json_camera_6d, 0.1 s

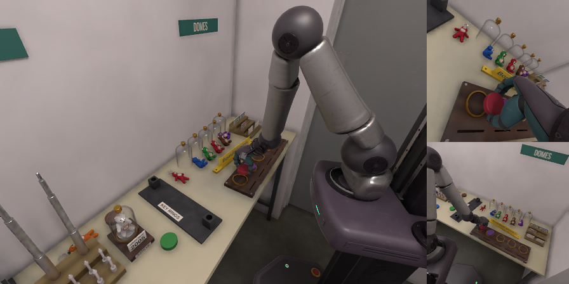R 134 112 897, 10 80 59, -61 -42 67, 51, tips 15 14 125, 23 79 126, 6 79 125, -10 41 58, -22 41 52. Base. Camera 1499, 0 -84 -54
{"arm": {"position": [0.134, 0.112, 0.897], "rotation": [-0.789, 0.425, -0.443, -0.606, -0.421, 0.675], "gripper": 0.051, "thumb": [0.015, 0.014, 0.125], "index": [0.023, 0.079, 0.126], "middle": [0.006, 0.079, 0.125], "ring": [-0.010, 0.041, 0.058], "little": [-0.022, 0.041, 0.052]}, "base": [0.000, 0.000, 0.000]}

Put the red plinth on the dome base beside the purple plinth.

{"arm": {"position": [0.172, 0.077, 0.949], "rotation": [-0.790, 0.425, -0.442, -0.605, -0.423, 0.675], "gripper": 0.036, "thumb": [0.016, 0.021, 0.123], "index": [0.023, 0.075, 0.125], "middle": [0.006, 0.077, 0.124], "ring": [-0.010, 0.041, 0.058], "little": [-0.020, 0.040, 0.053]}, "base": [0.000, 0.000, 0.000]}
